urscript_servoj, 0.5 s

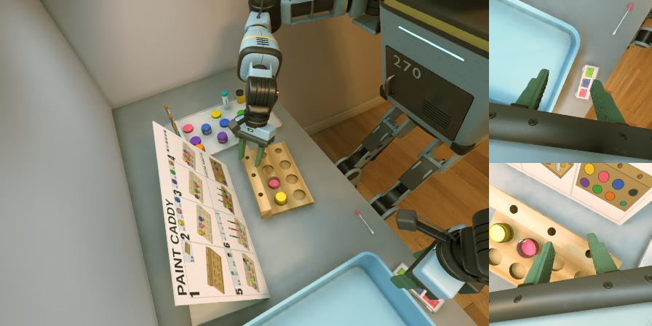R joints 112 31 -98 95 -108 62 37, 582 -97 85, 31 20 -93, 53 -85 0, 47. L joints 87 65 -52 112 88 -99 144, 457 338 169, 2 -14 -99, -98 -20 1, 60. Torso joints 411. Base. Camera 748 329 683, -20 -56 -80, -90 43 -8
servoj([1.9471, 0.5424, -1.7145, 1.6595, -1.8822, 1.0812, 0.6419]) # right
rq_move(145) # right
servoj([1.5151, 1.1375, -0.9032, 1.9560, 1.5377, -1.7196, 2.5197]) # left
rq_move(115) # left
set_torso([0.411])
set_base([0.000, 0.000, 0.0000])

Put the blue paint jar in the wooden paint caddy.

servoj([1.9512, 0.7202, -1.7212, 1.5819, -1.8535, 1.1139, 0.7266]) # right
servoj([1.5179, 1.1370, -0.9022, 1.9565, 1.5385, -1.7226, 2.5209]) # left
